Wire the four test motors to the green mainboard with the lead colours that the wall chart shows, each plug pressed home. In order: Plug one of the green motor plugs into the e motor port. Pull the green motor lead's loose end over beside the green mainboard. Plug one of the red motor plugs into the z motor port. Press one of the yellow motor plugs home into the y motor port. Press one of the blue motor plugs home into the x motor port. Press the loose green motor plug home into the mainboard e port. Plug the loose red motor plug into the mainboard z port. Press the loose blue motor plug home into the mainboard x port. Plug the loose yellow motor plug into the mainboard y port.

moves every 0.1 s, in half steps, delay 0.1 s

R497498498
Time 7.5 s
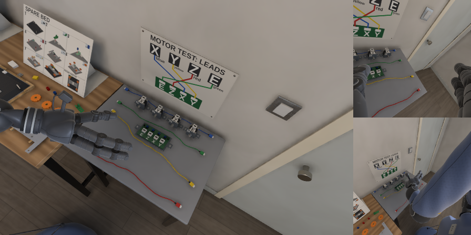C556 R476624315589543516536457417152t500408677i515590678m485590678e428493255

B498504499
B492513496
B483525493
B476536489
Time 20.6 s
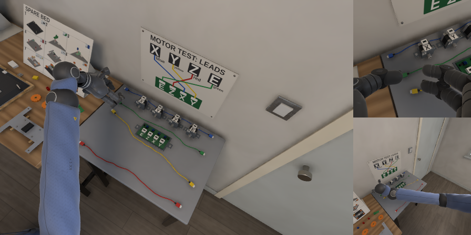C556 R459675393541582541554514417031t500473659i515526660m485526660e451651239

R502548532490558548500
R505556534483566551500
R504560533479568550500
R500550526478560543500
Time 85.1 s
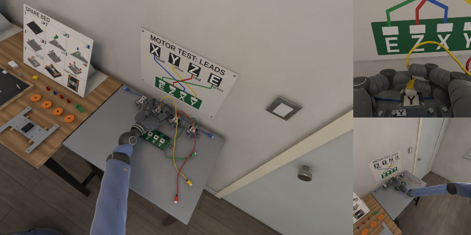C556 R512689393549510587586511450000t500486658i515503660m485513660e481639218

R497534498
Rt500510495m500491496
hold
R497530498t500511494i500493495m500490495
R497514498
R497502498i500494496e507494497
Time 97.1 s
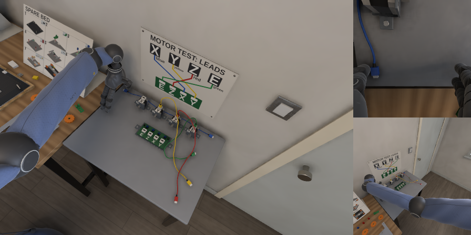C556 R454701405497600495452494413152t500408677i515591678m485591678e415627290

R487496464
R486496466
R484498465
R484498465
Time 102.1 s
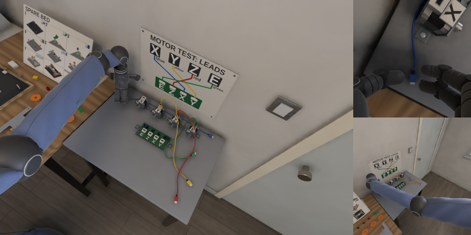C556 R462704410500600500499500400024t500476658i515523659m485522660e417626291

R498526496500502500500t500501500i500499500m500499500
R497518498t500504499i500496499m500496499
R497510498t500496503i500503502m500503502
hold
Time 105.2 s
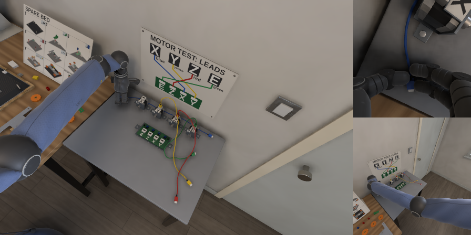C556 R462708410500600500498500400003t500484658i515505659m485514660e416626291

Rt500502500
R498494496t500503499i500498499m500497499
R499486497m500496499
R499474497502498497500
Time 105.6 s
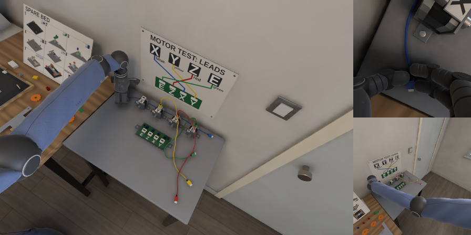C556 R462708410500600500498500400003t500484658i515505659m485514660e416626291

R499458497508492486500t500502499i500499500m500497499
R499450495516486474500
R502440492523478462500t500503499i500498500
R505434491527474456500i500497499m500496498
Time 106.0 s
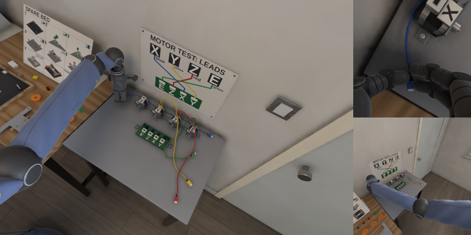C556 R462699410512599508506508400003t500484658i515505660m485514660e417637279

R509434489529472452500t500504498
R513436489531470453500t500505498i500497498m500495498
R520440486531470453500i500497498e555550402
R525442485530470450500
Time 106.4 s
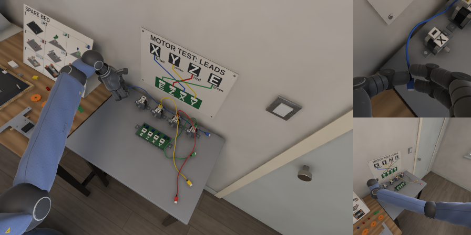C556 R465686408539586534531523408002t500485658i515504660m485514660e428650259

R534448483530470450500
R544454482532470452500i500496498m500494497
R554466481532470452500t500505497e557524394
R558478482532470452500e565514397
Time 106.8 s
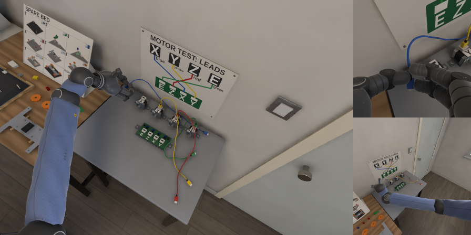C556 R472676406553563557554526420001t500485658i515504660m485514661e438655243

R560500485532470452500e567504405
R558522489532470452500e563496419
R544534494529472457500e550492444
R530538497524478465500e533492469
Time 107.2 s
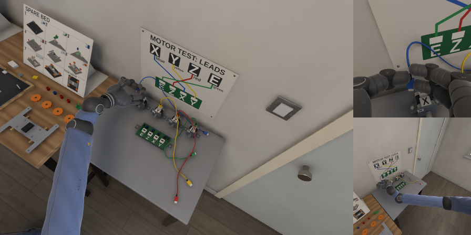C556 R486676404554526580579517441001t500485658i515504660m485513660e453656222

R518534502516486477500e514494492
R510528504510492487500t500504498i500497499m500495498e504496505
R505512503i500498499
Rt500502499i500499499m500497499
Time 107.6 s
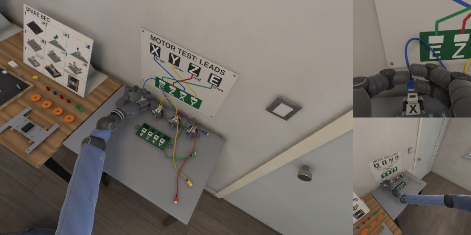C556 R489683405549510587586511450001t500485658i515504660m485513661e455655221

R498496499
Rt500503499
hold
hold
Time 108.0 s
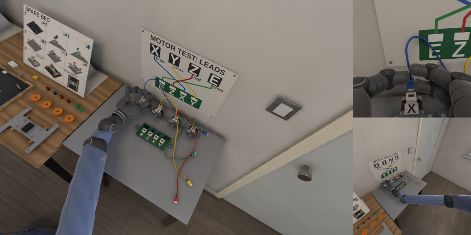C556 R490683405549510587586512450002t500485659i515504660m485514661e455655221

hold
R497498501
hold
hold
hold
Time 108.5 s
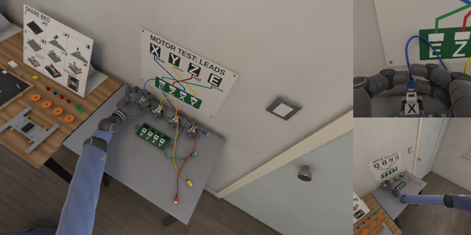C556 R490683405549510587586512450002t500485659i515504660m485514661e455655222

R497498498
R497502498
R497506498
R497506498501500498500
R497506498
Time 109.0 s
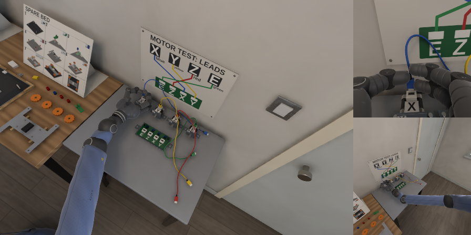C556 R490685405549510587586511450002t500485659i515504660m485514661e454656222

R497504498
R496502500
R497502501
hold
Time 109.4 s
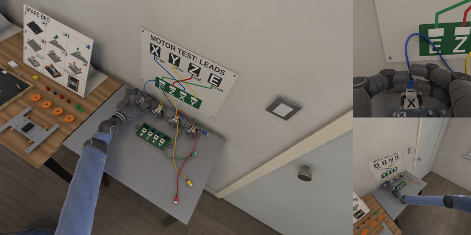C556 R489686405549509587586511450001t500485659i515504660m485514661e454656222

R498502499
hold
R498502499i500498499m500496498
R498496499t500504498
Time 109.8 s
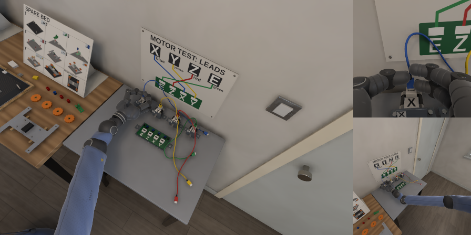C556 R489687405549509587586511450001t500485659i515504660m485514661e453656222

hold
hold
hold
hold
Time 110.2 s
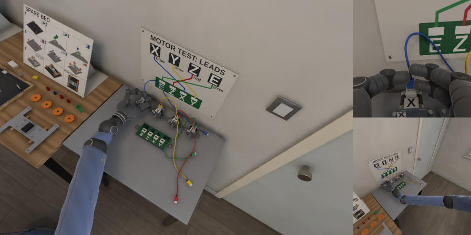C556 R490687405549510587586511450001t500485659i515504660m485513661e454656222

hold
R497498501
R497500501
R497504498
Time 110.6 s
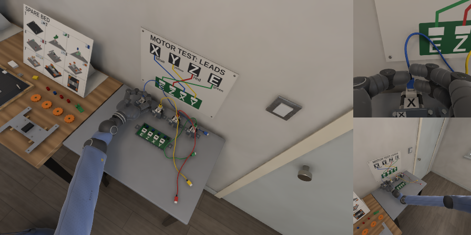C556 R489687405549509587586511450001t500485659i515504660m485514661e453656222

R497508498i500497499m500495498
R498510499
R498514499500500500500
R498516499
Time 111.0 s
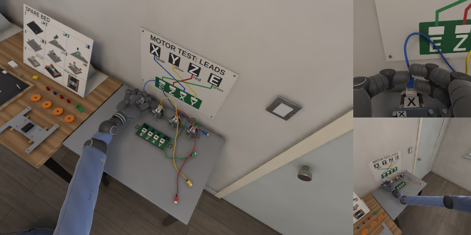C556 R489687405549509587586512451001t500485659i515503660m485513661e453656223

R497518498t500505498i500497498
R497522498t500506497m500494497
R498524496i500497498
R499524497i500496498m500493497
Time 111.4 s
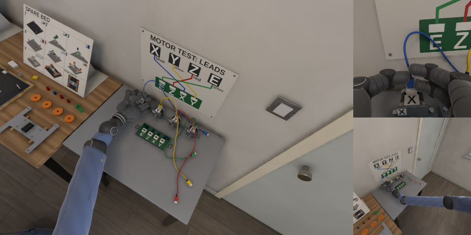C556 R489688405549509587586512451001t500485658i515503660m485514661e452656223

R499528497
R498532496t500507497i500496497m500493497
R497536498
Rt500508496i500495497m500492496
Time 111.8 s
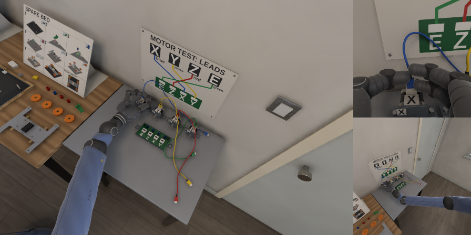C556 R489689405549508587586513451000t500485658i515503660m485513661e451656224

hold
hold
R498520496t500509495i500495496m500491495
R498506496e508498495
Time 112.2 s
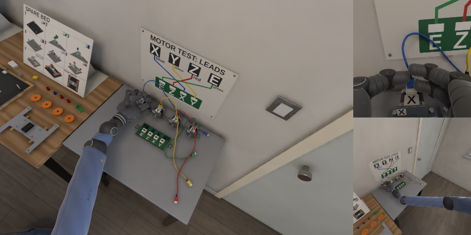C556 R489689405549508587586513451000t500485658i515502660m485513661e451656224

R498502499t500506497i500500498m500494497
Rt500499499i500509500m500501498
Rt500494501i500515501m500505500
Rt500494501i500515501m500506500
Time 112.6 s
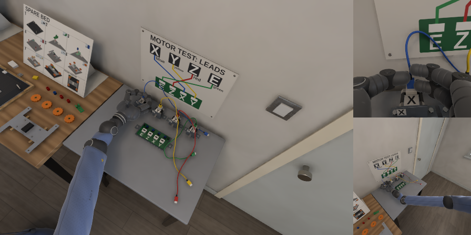C556 R490689405549509587586512451006t500484657i515510659m485515660e453656223

Rt500494502i500509501
Rt500495501m500502500
Rt500497501
Rt500501500
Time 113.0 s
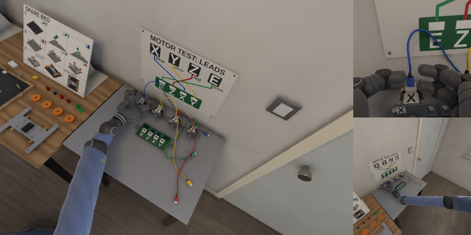C556 R489689405549509587586512450019t500478659i515519660m485519660e452656223

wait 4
Rt500498500i500502500m500502500
hold
hold
hold
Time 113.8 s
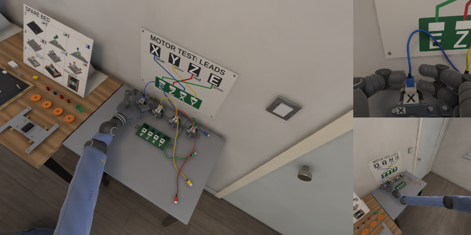C556 R489689405549509587586511450020t500478659i515520660m485521660e452656222

R496494500499494495500
R496492500497486486500
R497488501495480481500
R496488500495476478500
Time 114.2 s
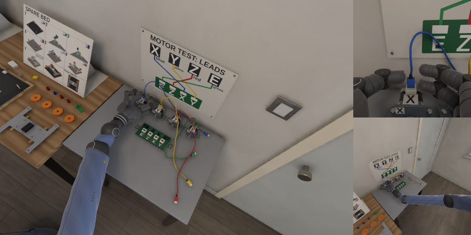C556 R489688405542507590590503457021t500478659i515521660m485521660e458654220

R496490500495480481500
hold
hold
hold
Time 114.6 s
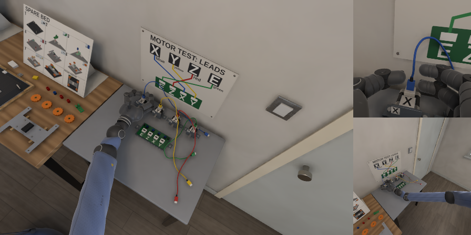C556 R488687405535506594594495465021t500478659i515521660m485521660e463651219

Rt500502499i500499499m500499499
Rt500504499i500498499m500497499
Rt500505500i500495500m500495500
hold
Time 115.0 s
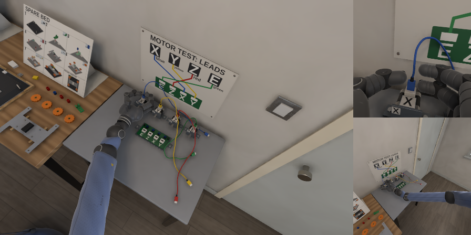C556 R488687405535506594594495466015t500481658i515519660m485519660e463651219

Rt500503501i500496501m500496501
Rt500503500i500495500m500495500
Rt500503500i500495500m500495500
Rt500504500i500495500m500499500
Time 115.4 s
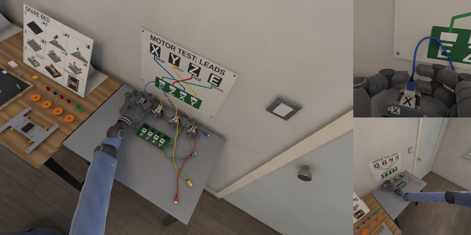C556 R489687405535506594594495465006t500485659i515513660m485514661e463651219

Rt500504500i500495500
Rt500504500i500495500
Rt500504500i500495500
Rt500499500i500494500
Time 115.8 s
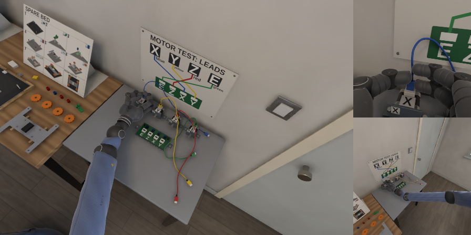C556 R488687405535506594594495466000t500489659i515508661m485515661e463651219

Rt500500499i500498499m500498499
Rt500503498i500497497m500496498
Rm500496498
hold
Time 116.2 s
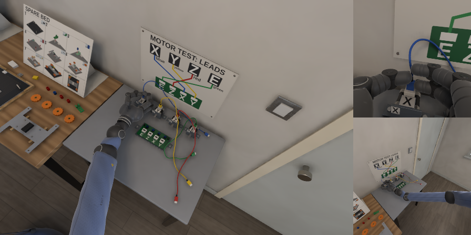C556 R489687405535506594594495466000t500489659i515507660m485514660e463651219

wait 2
R498498499
R498500499
R498504499
R497508498
R497512498
R497516501
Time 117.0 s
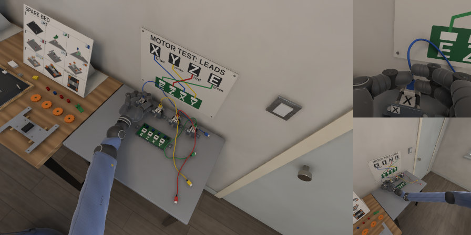C556 R488688405535506594594495466000t500489658i515507660m485514660e462652219

R497520501t500504498m500496498
R498526499e500500507
R498530499t500504498i500497498m500494498e499500506
R498534499
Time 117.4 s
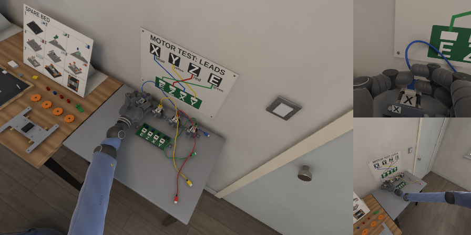C556 R488688405535505594594495466000t500490657i515506659m485515660e463651220

hold
Rt500505498i500496498m500493497
hold
Rt500506497i500495498m500492497
hold
R501520498
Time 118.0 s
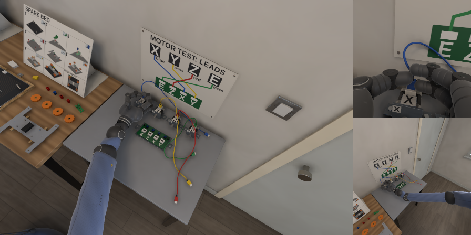C556 R488688405535505594594496466000t500490657i515505659m485515660e463651220

R501506498t500507496i500495497m500491496
R500502500t500504498i500499498m500494497
Rt500496500i500507500m500499499
Rt500490502i500513501m500503500
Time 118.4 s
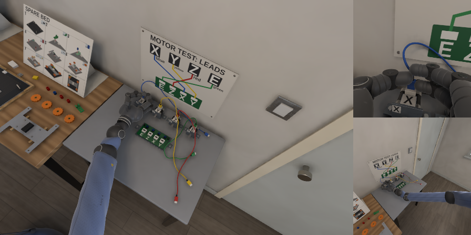C556 R488688405535507594594495466000t500490657i515506659m485515660e463651219

Rt500490502i500513501m500505500
R497502498t500490502m500505500
Rt500494501m500502500
Rt500499500i500501500
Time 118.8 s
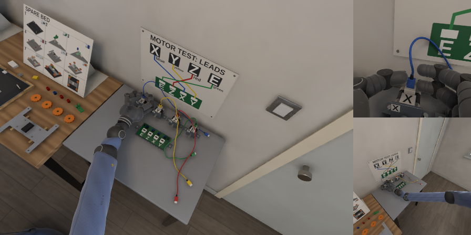C556 R489689405535506594594495466016t500480659i515518660m485519660e463652219

hold
Rt500502500
hold
hold
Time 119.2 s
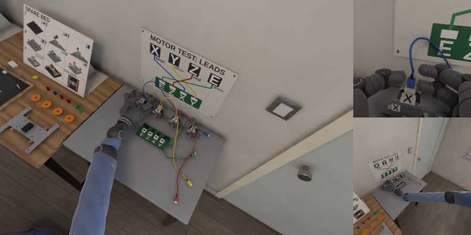C556 R488689405535506594594495465018t500479659i515519660m485519660e463652219

R490494482
R485488460498496499500
R490476435492484490500e537492417
R501464421483470482500t500495500i500504500m500504500e554482392
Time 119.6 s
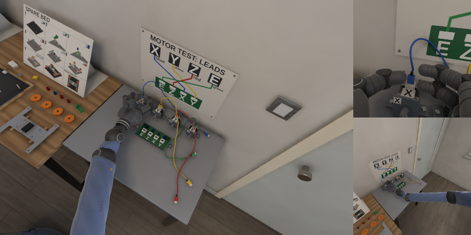C556 R487687398531508595595492470017t500480659i515519660m485519660e467651209

R516460423479462478500t500493500i500506500m500506500e576458399
R527464437478458475500e602428424
R537468447477456472500e620402449
R547474446474454470500e624384461
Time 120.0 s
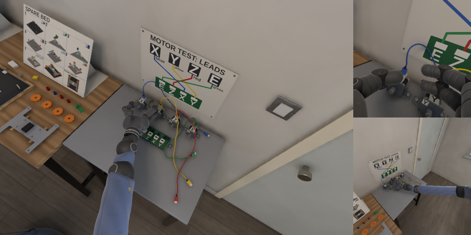C556 R490681385510518598596474495029t500473659i515525660m485525660e479644195

R556474443470450468500m500501500e622372473
R563474440470448468500e611368488
R564478441470450468500e593374505
R566482442469452467500
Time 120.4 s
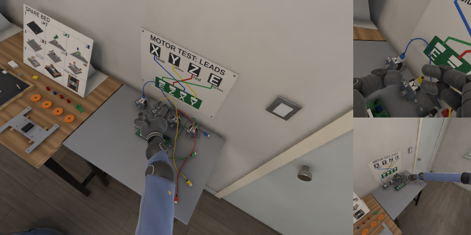C556 R503677372482539590581453537030t500472659i515525660m485526660e508613188

R566484446469452467500
R566488449469454467500
R562490451470456468500
R562492451469456467500
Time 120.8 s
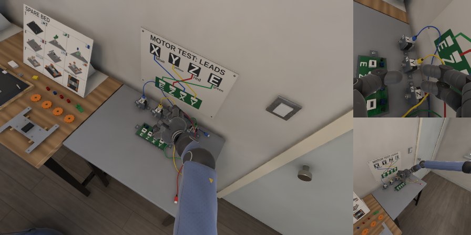C556 R517676361468562572552447568031t500473659i515525660m485526660e518594195

R561494453470458465500
R561494453470458465500
R562498451468458464500e516428589
R566500449465456462500
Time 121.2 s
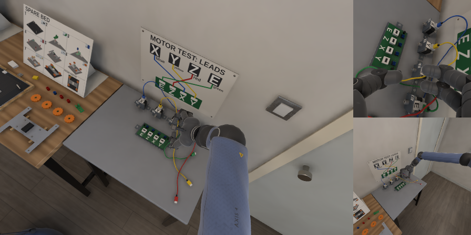C556 R530677350468582548516454588031t500473659i515525660m485526660e523579207

R570506447462454458500
R573514442457450455500
R570520442455450454500
R560524452461458460500
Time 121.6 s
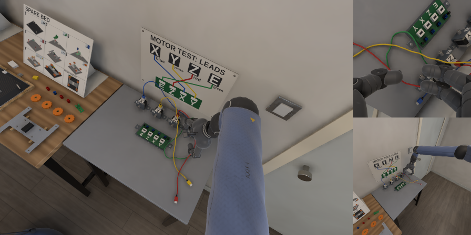C556 R546681338485598516474480594031t500473659i515525660m485526660e522568225

R543528463469468467500
R526528476480480479500
R512522488488490488500
R504510493
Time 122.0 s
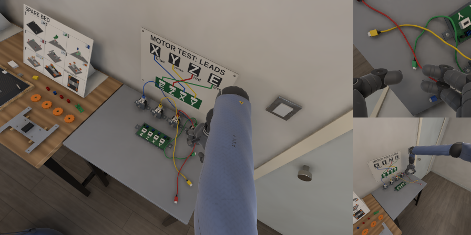C556 R553688332499600500457499590031t500473659i515525660m485526660e519567234

R498500499
hold
hold
R520498494500498500500
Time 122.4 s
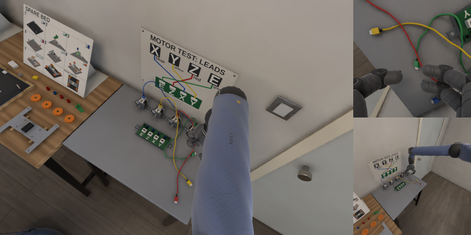C556 R553688332500600499457501590031t500473659i515525660m485526660e519567235

R546504490500496500500
R567512487
R570522484501498498500
R553530478501498498500
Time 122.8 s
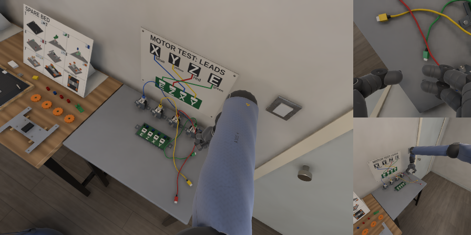C556 R564690331500600500455500589031t500473659i515525660m485526660e518568239

R528536473
R506542478
R492544486
R481534500
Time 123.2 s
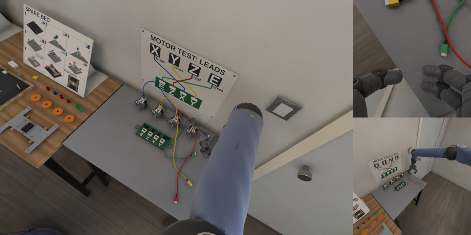C556 R570701326500600500454500589031t500473659i515525660m485526660e515573241

R472516511e486512527
R466504517
R463498515
R463498510
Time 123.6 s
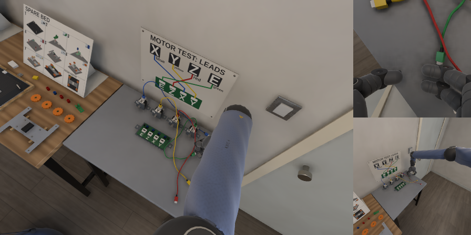C556 R565704329500600500454500589031t500473659i515525660m485526660e514574242

R465498507
R473500509
R478502513
R484504514
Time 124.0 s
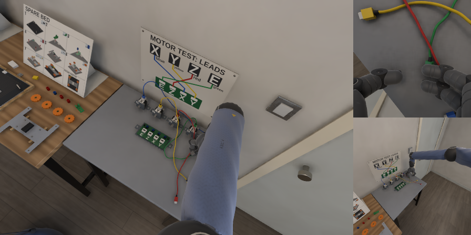C556 R559704332500600500454500589030t500473659i515525660m485526660e514575241

R486502512
R479498511
R471496508
R465496507
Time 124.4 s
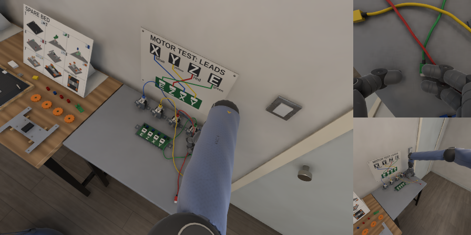C556 R555705334500600500454500589030t500473659i515525660m485526660e513576243

R466496505
R472496504
R479496504
R487496502
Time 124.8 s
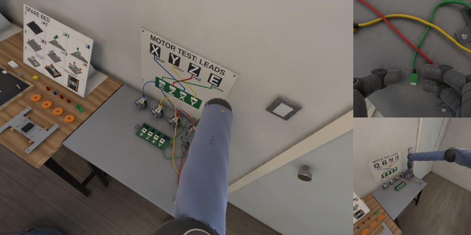C556 R550705335500600500454500589030t500473659i515525660m485526660e514576242

R494496499
hold
hold
hold
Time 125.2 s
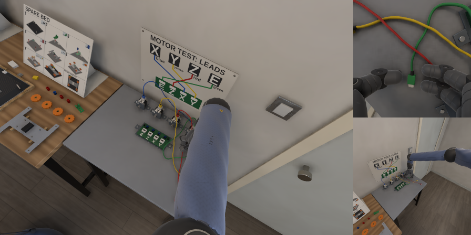C556 R549705335500600500454500589030t500473659i515525660m485526660e514576241

hold
hold
R497494498
hold
